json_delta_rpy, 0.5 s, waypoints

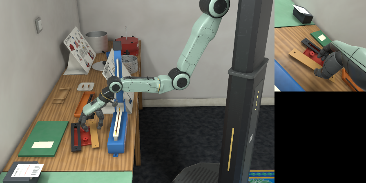R 501 505 52, 4 3 -100, 67 74 4, 44, tips 19 25 148, 31 88 150, 9 88 150, -13 49 80. Base. Camera -492 1414 941, 54 -71 -46, -81 -59 -4

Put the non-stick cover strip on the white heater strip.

{"arm": {"position": {"x": -3.0, "y": -0.1, "z": -30.3}, "rotation": {"roll": 0.3, "pitch": 0.4, "yaw": 0.5}, "grip": 0.42, "thumb": {"thumb_x": 0.0, "thumb_y": -2.0, "thumb_z": 0.0}, "index": {"index_x": 0.0, "index_y": 1.0, "index_z": 0.0}, "middle": {"middle_x": 0.0, "middle_y": 2.0, "middle_z": 0.0}, "ring": {"ring_x": 0.0, "ring_y": 0.0, "ring_z": 0.1}}}
